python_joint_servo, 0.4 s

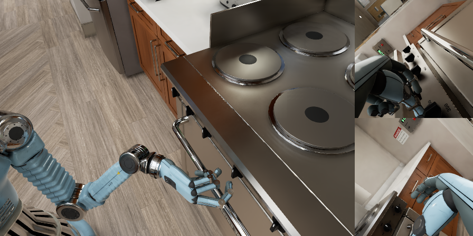R joints 30 19 12 141 30 -64 92, 594 -123 905, 37 93 -4, 93 -37 -5, 108, tips 16 23 126, 25 155 127, 7 155 127, -11 156 122, -28 156 103. L joints 38 -4 32 123 -153 53 60, 685 285 822, 71 70 -1, -70 71 0, 31, tips 16 -65 127, 26 -112 127, 7 -112 127, -9 -63 72, -20 -61 63. Torso joints 158. Camera 720 -62 1431, -26 63 -73, 94 32 -6
right.servo_j([0.520, 0.340, 0.203, 2.466, 0.522, -1.114, 1.611])
right.gripper.move(0.108)
right.move_thumb(0.016, 0.023, 0.126)
right.move_index(0.025, 0.155, 0.127)
right.move_middle(0.007, 0.155, 0.127)
right.move_ring(-0.011, 0.156, 0.122)
right.move_little(-0.028, 0.156, 0.103)
left.servo_j([0.659, -0.073, 0.551, 2.143, -2.669, 0.931, 1.044])
left.gripper.move(0.031)
left.move_thumb(0.016, -0.065, 0.127)
left.move_index(0.026, -0.112, 0.127)
left.move_middle(0.007, -0.112, 0.127)
left.move_ring(-0.009, -0.063, 0.072)
left.move_little(-0.020, -0.061, 0.063)
torso.move(0.158)

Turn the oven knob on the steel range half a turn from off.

right.servo_j([0.520, 0.342, 0.205, 2.468, 0.524, -1.116, 1.612])
left.servo_j([0.644, 0.000, 0.514, 2.103, -2.665, 0.884, 1.104])
left.gripper.move(0.024)
left.move_thumb(0.016, -0.068, 0.126)
left.move_index(0.026, -0.108, 0.127)
left.move_middle(0.007, -0.108, 0.127)
